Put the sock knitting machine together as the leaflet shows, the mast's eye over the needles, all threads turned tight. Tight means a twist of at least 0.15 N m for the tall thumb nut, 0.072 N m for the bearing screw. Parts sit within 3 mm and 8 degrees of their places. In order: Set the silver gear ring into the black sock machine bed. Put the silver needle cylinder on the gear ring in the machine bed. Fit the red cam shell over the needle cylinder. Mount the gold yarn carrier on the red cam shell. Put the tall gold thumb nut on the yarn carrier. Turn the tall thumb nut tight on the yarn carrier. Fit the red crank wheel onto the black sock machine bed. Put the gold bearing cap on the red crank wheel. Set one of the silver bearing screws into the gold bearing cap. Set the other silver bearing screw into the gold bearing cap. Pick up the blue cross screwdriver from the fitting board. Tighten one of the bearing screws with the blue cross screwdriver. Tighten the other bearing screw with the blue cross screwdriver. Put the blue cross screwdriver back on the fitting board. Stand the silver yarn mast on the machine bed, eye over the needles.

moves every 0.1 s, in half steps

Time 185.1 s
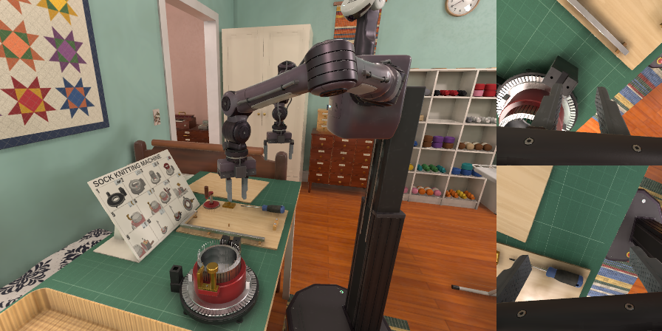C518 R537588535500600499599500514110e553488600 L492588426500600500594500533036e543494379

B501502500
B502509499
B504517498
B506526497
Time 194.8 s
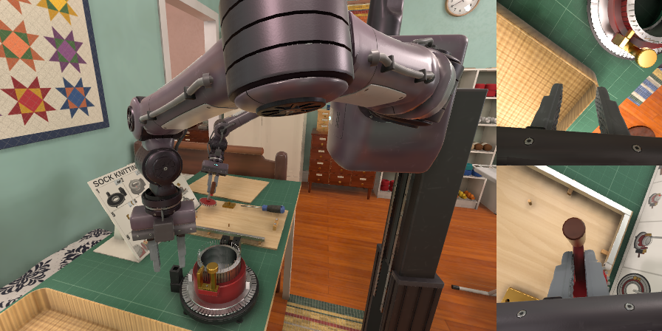C518 R463611487489582444407471476012e537516519 L462588348500600500597500526036e510494297

R528492429496442542500
R526496435496444543500
R527496438496446543500
R526496439497446546500
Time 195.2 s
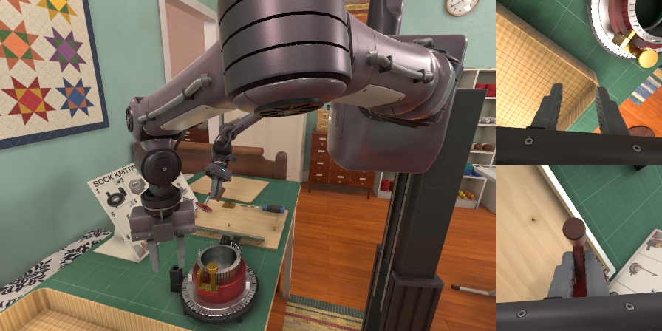C518 R468610472489577437440444443012e542515522 L462588348500600500597500526036e510494297

R526496439498446549500
R526494439498448549500
R525494441498450549500
R524496441497450551500e500492500
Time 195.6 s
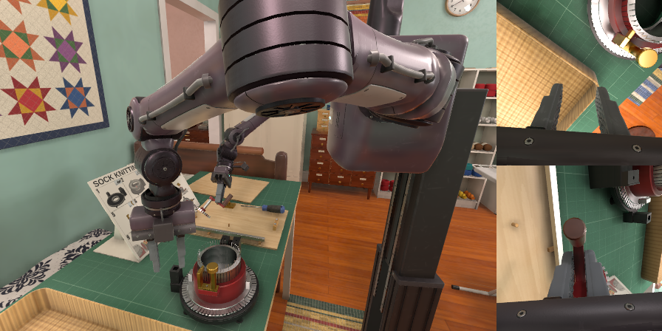C518 R473610461488572432484431430012e544515523 L462588348500600500597500526036e510494297

R523496442496450552500
R524496441496452554500
R526496439498454555500
R528496440498454555500
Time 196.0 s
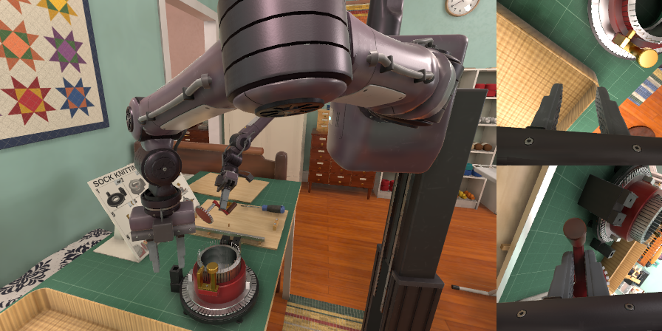C518 R478609446487564425544436437012e544515523 L462588348500600500597500526036e510494297

R527496438497454557500
R528496436497456557500
R528498434498458559500
R530502430498460559500
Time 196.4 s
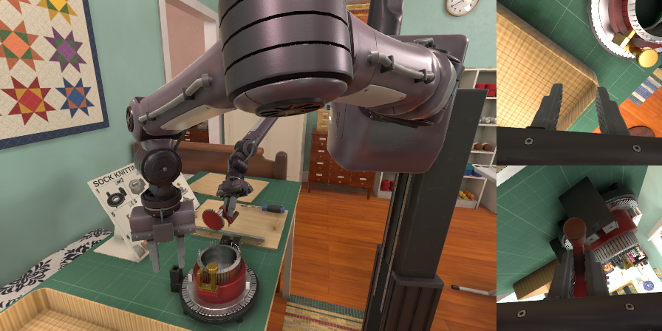C518 R484609431486558419585465460012e541516521 L462588348500600500597500526036e510494297

R531508428497464557500e475512481
R526518439496470548500
R519528458498476538500
R511534478499484525500
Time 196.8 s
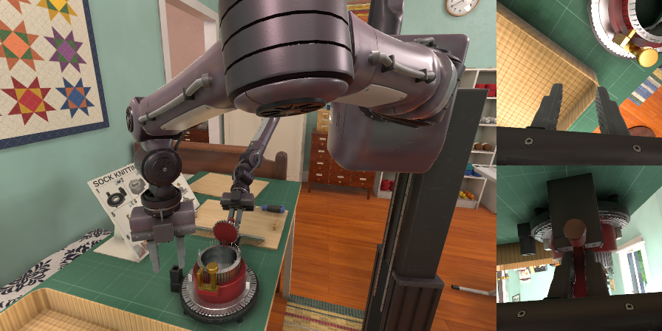C518 R489614419486552416598495481012e536521517 L462588348500600500597500526036e509494297

R507530494499492514500
R504518501
hold
R502498501497500501500
hold
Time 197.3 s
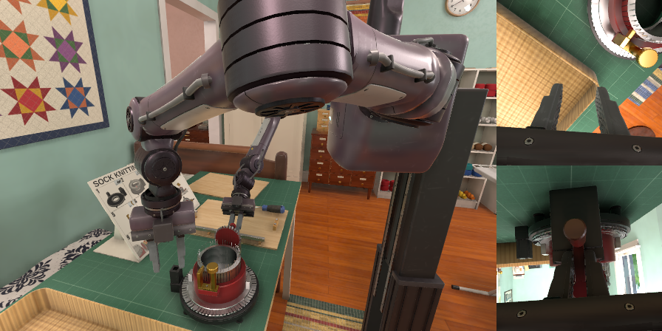C518 R489617419486551416599500483012e535524515 L462588348500600500597500526036e509494297

hold
hold
R503500499497500501500
R502504501
R503510503495498502500
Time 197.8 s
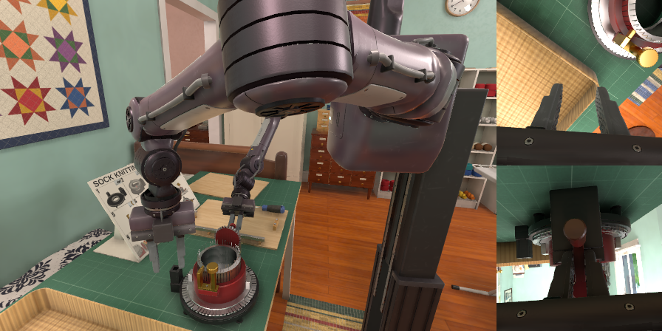C518 R489618419485551415599500483012e535524515 L462588348500600500597500526036e509494297

R502516505494498504500
R501522503
R500524500
R503522499
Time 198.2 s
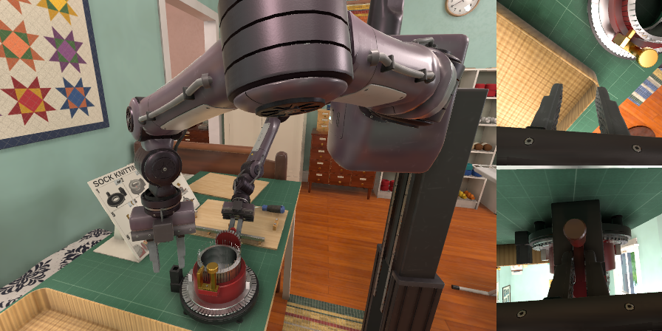C518 R489623420485549414599501484012e534528513 L462588348500600500597500526036e509494297

R503518499
R502514501
R502512501
R502512501
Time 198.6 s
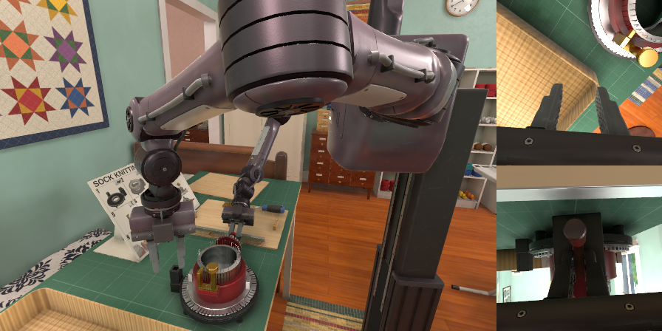C518 R489626420485549414599501484012e534530511 L462588348500600500597500526036e509494297

R502508501
hold
R502500501500500500500
hold
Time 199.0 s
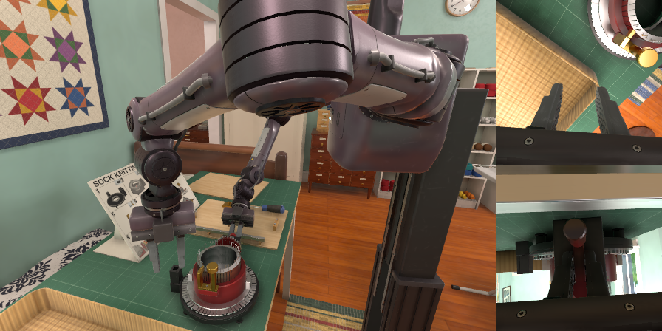C518 R489627420485549414599501484012e534531511 L462588348500600500597500526036e509494297

hold
R503502499500500500522
hold
hold
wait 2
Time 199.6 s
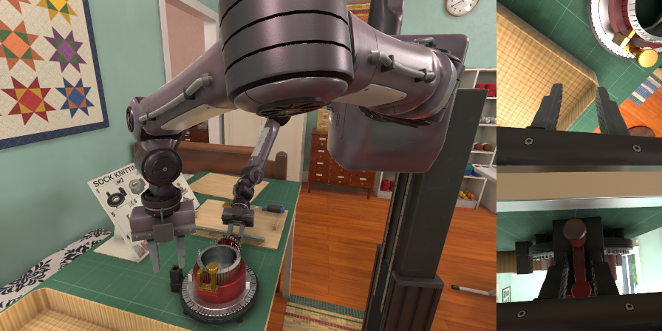C518 R489627419485550414599501484032e534531511 L462588348500600500597500526036e509494297

hold
R504496510
R507488526
R509476547501502496500e527474534
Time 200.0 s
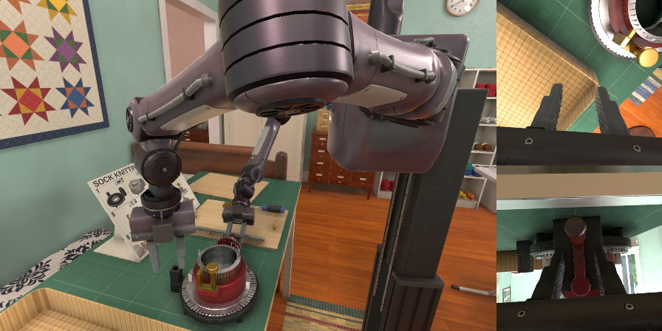C518 R489626422485550414599501484034e535529512 L462588348500600500597500526036e509494297

R512468567504504491500e542460547
R508468583510512480500e539448543
R499476594518522464500
R493488598525532454500
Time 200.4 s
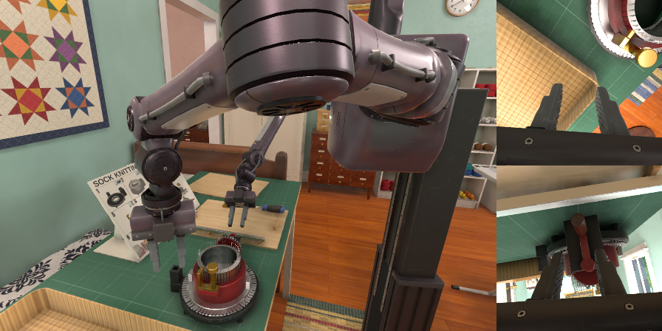C518 R490619440486559420596487473034e544519522 L462588348500600500597500526036e509494297

R488496594526538450500
R487498587527540453500
R486498585528542455500
R486500585530546458500
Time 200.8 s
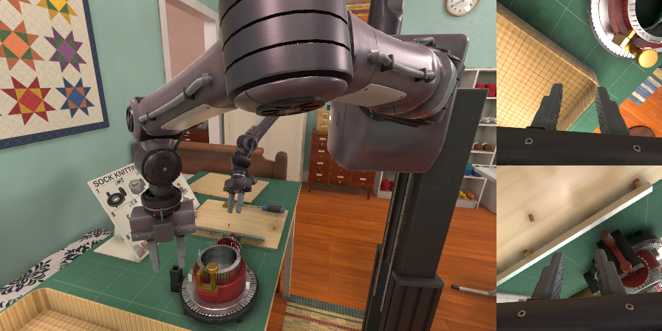C518 R487618460489578438573464442034e548512525 L462588348500600500597500526036e509494297

R486500583531548461500
R488500584531550465500
R486498583532552468500
R486498585533554472500e476478490
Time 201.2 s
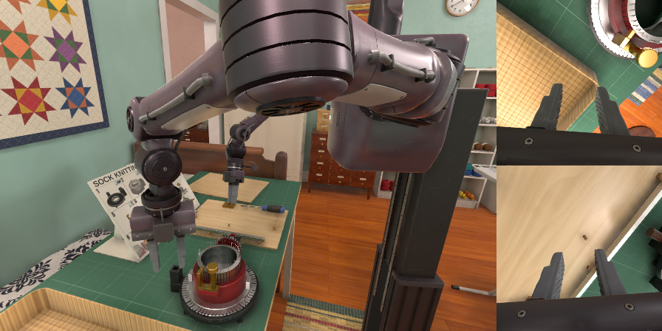C518 R484617479493592462534466412034e547508525 L462588348500600500597500526036e509494297

R485498587533554477500e472482489
R485498591533554481500
R485502591532552485500
R487512581528546490500
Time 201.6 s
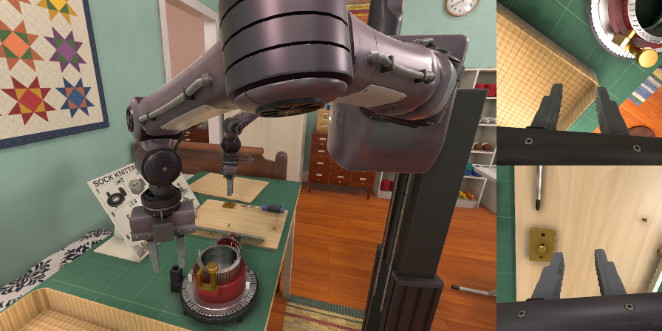C518 R481617499497599487491487401034e543506523 L462588348500600500597500526036e509494297

R490524563522536494500
R494532536515524495500
R499536514510514497500
R501528503
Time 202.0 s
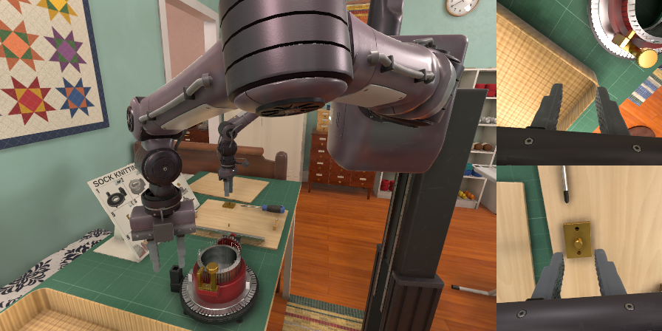C518 R479623508500600499471499404034e538509520 L462588348500600500597500526036e509494297

R503514499502502501500
hold
hold
hold
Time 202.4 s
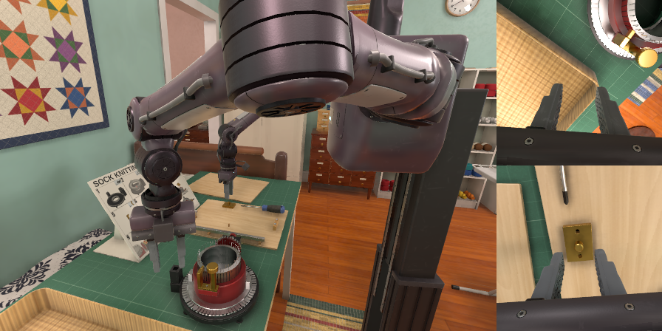C518 R479625508500600500470500405034e537510520 L462588348500600500597500526036e510494297

hold
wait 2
R502502501
hold
hold
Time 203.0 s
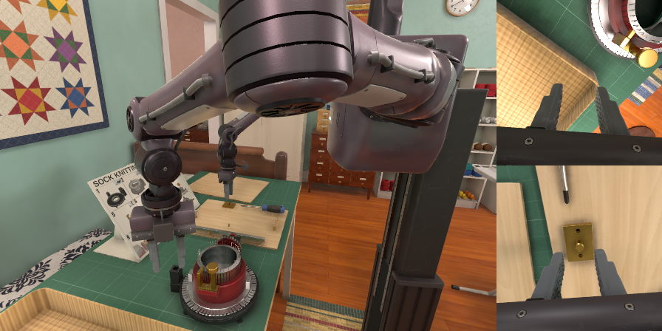C518 R479625508500600500470500405034e537510520 L462588348500600500597500526036e510494297

R501500498
hold
R503502499500500500496
R503514497
R503528497502498501500
R503534497
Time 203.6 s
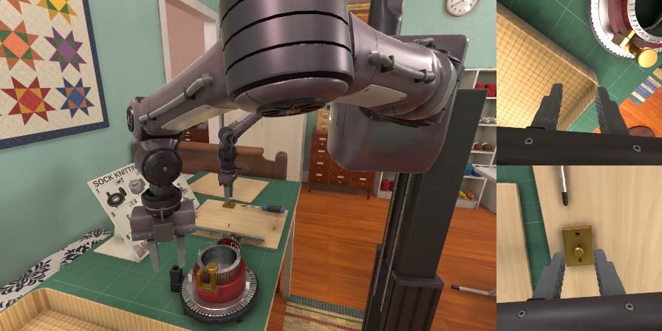C518 R479629508500600500471500404030e536512519 L462588348500600500597500526036e510494297

R503532499
R503528499
R503524499500500500500
hold
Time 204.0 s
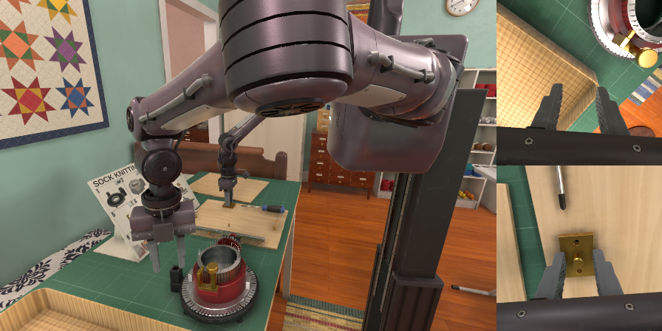C518 R479635508500600500471500404030e535515517 L462588348500600500597500526036e510494297

R503504499
hold
hold
R502500501500500500470
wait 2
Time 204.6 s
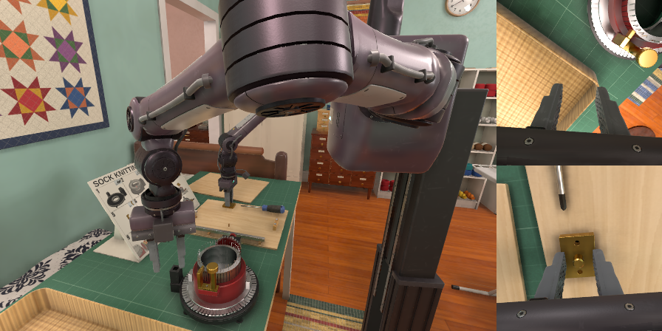C518 R479635508500600500471500404030e534516517 L462588348500600500597500526036e510494297

hold
hold
hold
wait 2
R501484496
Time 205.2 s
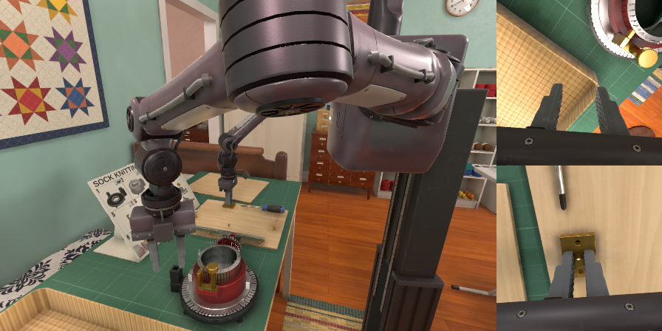C518 R479635508500600500471500404011e534516517 L462588348500600500597500526036e510494297

R502464490
R505454472e500470506
R507454449500498500500
R509456422500496500500
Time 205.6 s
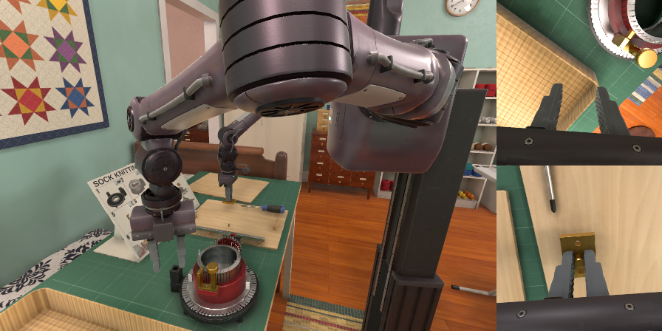C518 R480626502500600500472500404011e536510519 L462588349500600500597500526036e510494297

R509460400500496500500
R509466390500496500500
R511470386500496500500
R511470386500496500500e458488466
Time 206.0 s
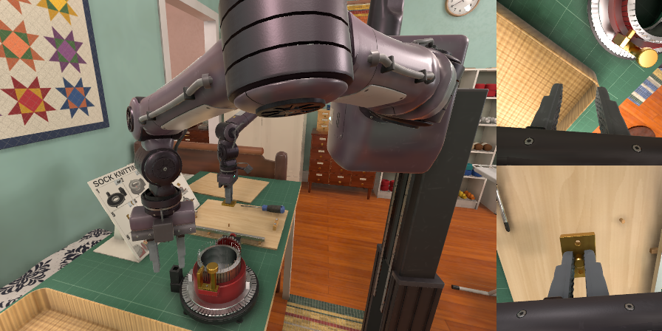C518 R482618479500600501475500403011e532508516 L462588348500600500597500526036e510494297

R513470387500496500500
R513470387500494500500
R513472387
R512472389500496500500
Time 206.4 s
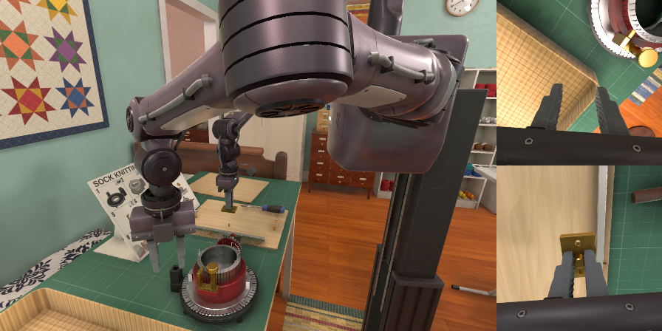C518 R484612457500600501478501403011e522507506 L462588348500600500597500526036e510494297

R512470389500494500500
R512470389e450492424
R511474390498496499500e457490425
R510482399498496499500
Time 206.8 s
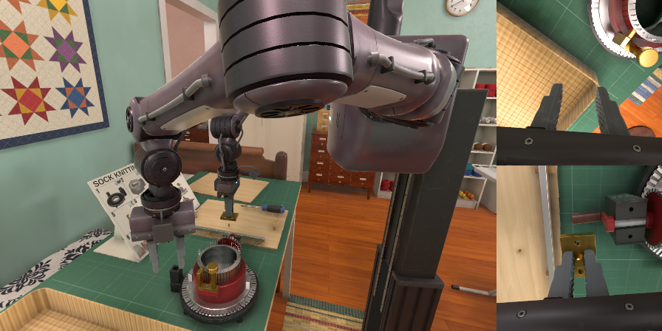C518 R486604429500600501481501402011e512507491 L462588348500600500597500526036e510494297

R511492412
R509508439500498500500
R506522464
R504528484
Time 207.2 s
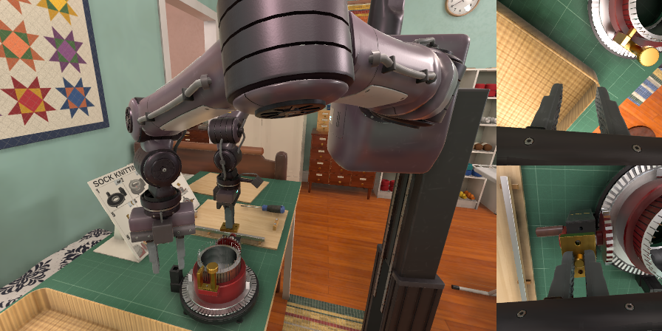C518 R488606413500600501483501401011e507509478 L462588348500600500597500526036e509494297

R503528499
R501518503
hold
hold
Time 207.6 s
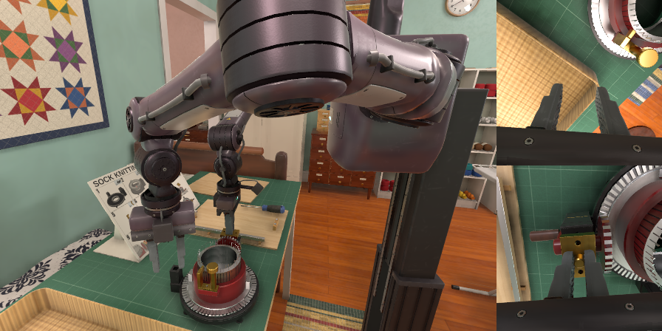C518 R488610413500600501483501401011e507512477 L462588348500600500597500526036e509494297

hold
hold
hold
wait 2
R503500503
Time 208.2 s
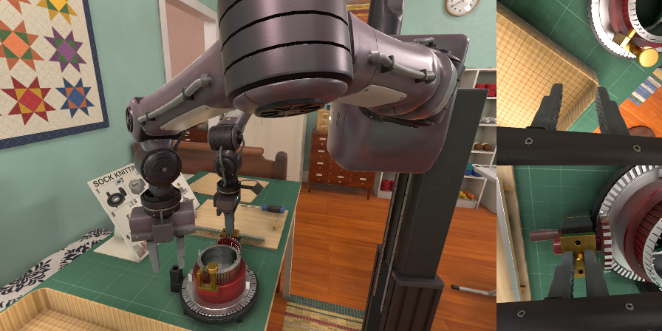C518 R488610413500600501483501401011e507511477 L462588348500600500597500526036e509494297

R502500505
hold
hold
hold
R504504501
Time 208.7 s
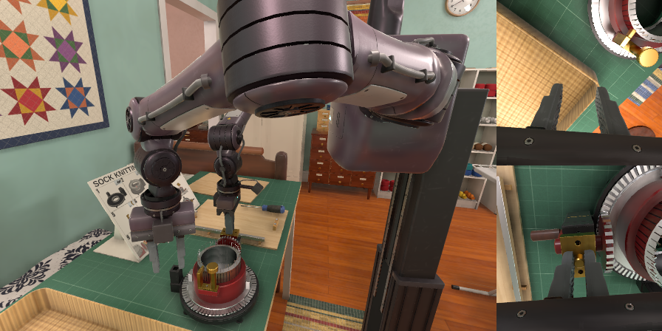C518 R487610413500600501483501401011e507511477 L462588348500600500597500526036e509494297

R506508500499498502500
R504510500
R504510501
R504512501
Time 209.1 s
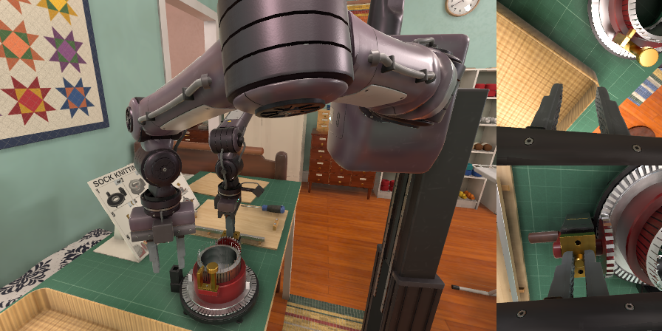C518 R488612413500600500484500401011e507512477 L462588348500600500597500526036e509494297

R501512503
R501512503
R504510501
R504508501
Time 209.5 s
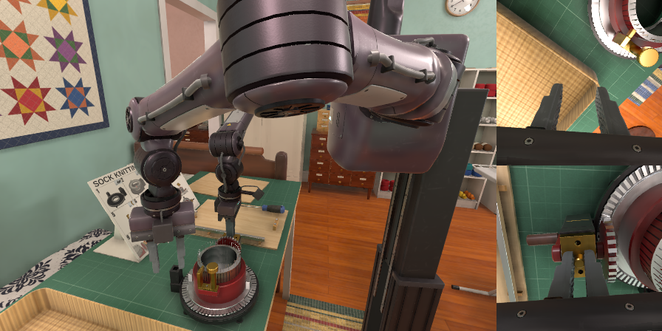C518 R488614413500600500484500401011e507514477 L462588348500600500597500526036e509494297

hold
hold
R502500501
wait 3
R503502503500500500513
hold
